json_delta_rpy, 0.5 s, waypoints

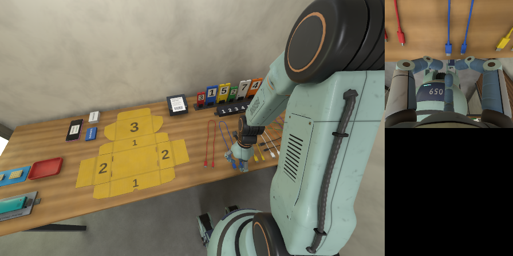R 250 -83 840, -19 2 -98, -54 -84 9, 26, tips 0 -21 133, 18 11 133, -18 11 133. Base. Camera 44 192 1509, 56 -14 -82, -24 -97 0

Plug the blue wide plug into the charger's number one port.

{"arm": {"position": {"x": 9.4, "y": 1.8, "z": -55.1}, "rotation": {"roll": -0.1, "pitch": -0.6, "yaw": 0.0}, "thumb": {"thumb_x": 0.0, "thumb_y": 0.0, "thumb_z": 0.2}, "index": {"index_x": 0.2, "index_y": 0.2, "index_z": 0.1}, "middle": {"middle_x": -0.2, "middle_y": 0.2, "middle_z": 0.1}}, "base": {"forward": -0.2, "left": -0.1, "turn_left": 0.0}}
